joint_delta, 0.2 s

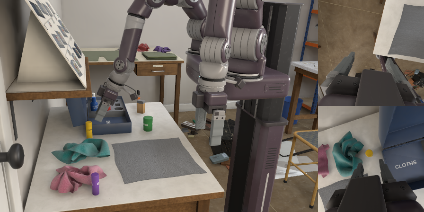R joints -18 35 44 84 56 -13 -33, 505 -85 113, 44 -5 -90, -10 -99 1, 48. L joints 43 22 8 142 0 8 -43, 237 356 221, 0 0 -100, 1 -100 0, 94. Torso joints 796. Base. Camera 553 1064 574, -23 -91 -35, -97 23 3

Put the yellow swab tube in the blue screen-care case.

R500512500484494503506500 L501499500501501499497500 B500500500
